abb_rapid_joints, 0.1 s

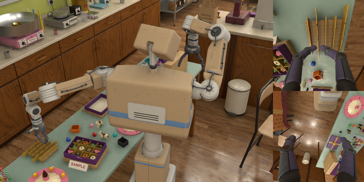R joints 138 7 -113 81 -83 49 67, 384 -139 443, 0 0 -100, 0 100 0, 126, tips 0 -74 146, 0 74 147. L joints 91 138 -121 77 -63 8 -75, -138 648 91, -1 -6 -100, 26 96 -6, 9, tips 0 13 146, 0 -12 147. Torso joints 647. Base. Camera -1256 -324 1298, 80 26 -54, 30 -95 -3
T_ROB_R: MoveAbsJ [137.6,6.9,-113.3,81.4,-83.5,48.8,67.4], vmax, fine, tool0;
T_ROB_R: g_MoveTo 126.1;
T_ROB_R: Set_thumb [0.0,-74.4,146.1];
T_ROB_R: Set_index [0.0,73.6,146.7];
T_ROB_L: MoveAbsJ [90.6,138.1,-121.2,76.9,-63.1,7.5,-74.8], vmax, fine, tool0;
T_ROB_L: g_MoveTo 9.1;
T_ROB_L: Set_thumb [0.0,13.3,145.9];
T_ROB_L: Set_index [0.0,-12.5,146.7];
Set_torso [646.7];
Set_base [0.0,0.0,0.0];

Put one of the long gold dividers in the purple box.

T_ROB_R: MoveAbsJ [137.6,7.0,-113.2,81.6,-83.5,48.7,67.4], vmax, fine, tool0;
T_ROB_L: MoveAbsJ [92.2,138.0,-123.5,75.3,-61.5,6.8,-75.5], vmax, fine, tool0;
T_ROB_L: g_MoveTo 8.8;
T_ROB_L: Set_thumb [0.0,12.6,145.4];
T_ROB_L: Set_index [0.0,-12.9,146.9];
Set_base [-0.1,0.1,0.0];
